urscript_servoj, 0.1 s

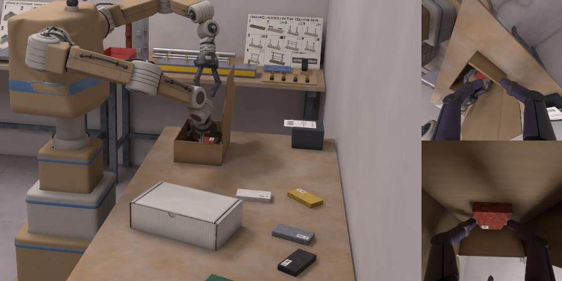R joints 81 -2 -114 55 -22 23 -18, 465 100 21, 1 70 -71, -100 2 0, 56, tips 0 -37 146, 0 36 147. L joints 113 47 -112 96 -59 25 8, 444 245 158, 7 -41 -91, 74 63 -23, 30, tips 0 24 146, 0 -23 147. Torso joints 447. Base. Camera 715 -2002 786, -10 94 -34, 99 12 3
servoj([1.4208, -0.0377, -1.9957, 0.9526, -0.3828, 0.4034, -0.3189]) # right
rq_move(141) # right
set_thumb([0.000, -0.037, 0.146]) # right
set_index([0.000, 0.036, 0.147]) # right
servoj([1.9730, 0.8126, -1.9606, 1.6807, -1.0220, 0.4416, 0.1440]) # left
rq_move(195) # left
set_thumb([0.000, 0.024, 0.146]) # left
set_index([0.000, -0.023, 0.147]) # left
set_torso([0.447])
set_base([0.000, 0.000, 0.0000])

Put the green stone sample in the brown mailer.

servoj([1.4467, -0.0244, -1.9828, 0.9888, -0.3980, 0.3953, -0.3056]) # right
rq_move(140) # right
set_thumb([0.000, -0.036, 0.146]) # right
rq_move(194) # left
set_base([0.000, 0.000, 0.0004])
